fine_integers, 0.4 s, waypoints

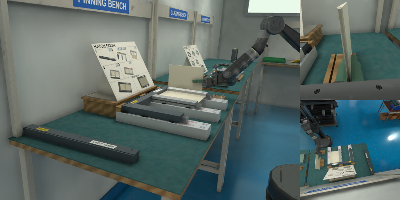R 823 198 884, 98 -1 -18, 0 -100 3, 4. Base. Camera 400 1771 1202, 41 -87 -28, -90 -44 4
82337,19837,88435,23908,289,20018,380,0,0,0

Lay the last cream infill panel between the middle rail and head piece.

80625,19829,95011,23860,241,20112,0,-10,-6,1
